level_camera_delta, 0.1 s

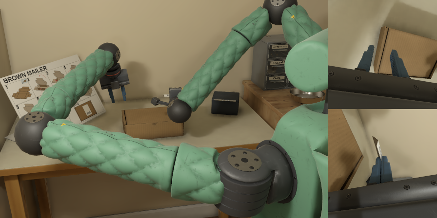R 28 545 1446, -8 10 99, -1 -99 10, 0. L -196 547 1440, 9 96 28, 98 -14 16, 36. Camera 698, -1 38 92, 100 2 0

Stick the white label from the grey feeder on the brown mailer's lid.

R453512472500492500500 L500500500
